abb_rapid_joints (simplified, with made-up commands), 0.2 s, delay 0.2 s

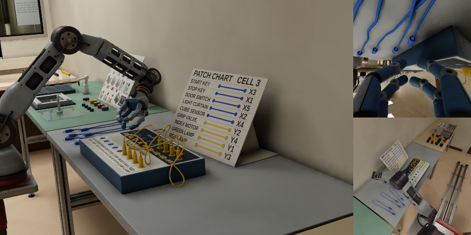R joints 2 38 88 -34 101 58, 775 -152 78, -65 -53 -55, 63 -78 1, 18, tips 18 -17 147, 18 17 147, -18 2 140, -18 -17 147. Torso joints 195. Base. Camera 219 -1824 510, 41 88 -23, 90 -43 -6
MoveAbsJ [1.8,37.9,88.4,-33.9,100.7,58.3], v10, fine, tool0;
g_MoveTo 17.8;
Set_thumb [18.2,-17.2,146.7];
Set_index [18.4,16.6,146.8];
Set_middle [-18.4,1.6,140.4];
Set_ring [-18.4,-16.7,146.6];
Set_torso [194.9];
Set_base [0.0,0.0,0.0];

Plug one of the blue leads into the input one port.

MoveAbsJ [2.6,38.5,88.5,-33.2,100.4,59.4], v50, fine, tool0;
g_MoveTo 17.6;
Set_thumb [18.2,-17.3,146.7];
Set_index [18.4,16.7,146.8];
Set_middle [-18.4,-4.6,136.7];
Set_ring [-18.4,-16.6,146.5];
